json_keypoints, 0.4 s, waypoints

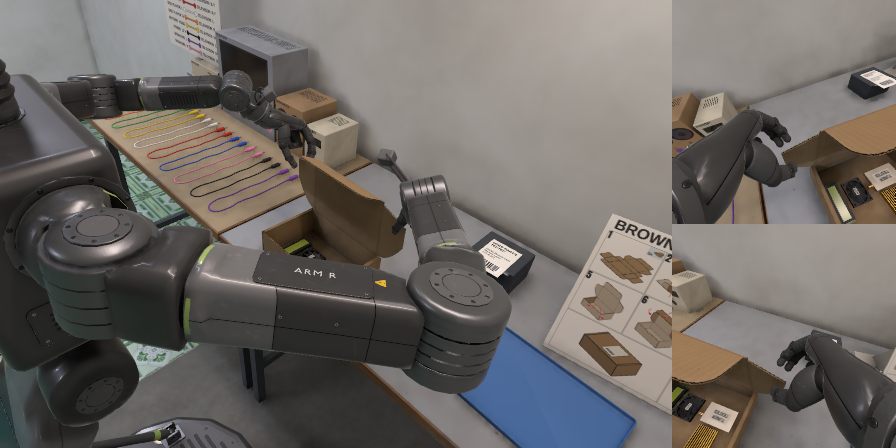R 574 -168 998, 2 45 -89, 100 -2 1, 31, tips 15 24 124, 24 70 125, 6 70 125, -10 40 66, -21 39 59. L 577 166 997, 1 -45 -89, -100 1 -2, 31, tips 15 -24 124, 24 -70 125, 6 -70 126, -10 -40 66, -22 -39 60. Base. Camera -44 -578 1555, 56 55 -61, 73 -68 6
{"right": {"points": [571.5, -222.3, 1105.1, 548.4, -167.4, 997.8, 599.3, -168.2, 998.6], "thumb": [15.4, 24.0, 123.9], "index": [23.8, 69.8, 125.1], "middle": [5.8, 70.0, 125.0], "ring": [-10.1, 40.3, 65.8], "little": [-21.1, 39.3, 59.2]}, "left": {"points": [575.7, 220.4, 1104.6, 551.0, 166.7, 997.0, 602.4, 166.0, 997.9], "thumb": [14.8, -23.8, 124.3], "index": [23.5, -69.9, 125.2], "middle": [6.0, -70.4, 125.6], "ring": [-10.2, -40.1, 66.2], "little": [-21.7, -39.2, 59.6]}, "base": [0.0, 0.0, 0.000]}

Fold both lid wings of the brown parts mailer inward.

{"right": {"points": [569.6, -215.9, 1092.6, 547.0, -160.6, 985.4, 598.0, -161.6, 986.3], "index": [23.4, 70.5, 125.3], "ring": [-10.2, 40.4, 65.1], "little": [-21.5, 39.3, 58.5]}, "left": {"points": [575.5, 214.5, 1092.1, 551.0, 160.7, 984.6, 602.2, 159.8, 985.6], "thumb": [14.8, -23.6, 124.2], "index": [23.6, -69.3, 125.2], "middle": [6.0, -70.3, 125.5], "ring": [-9.8, -40.2, 66.0], "little": [-21.3, -39.5, 59.5]}}
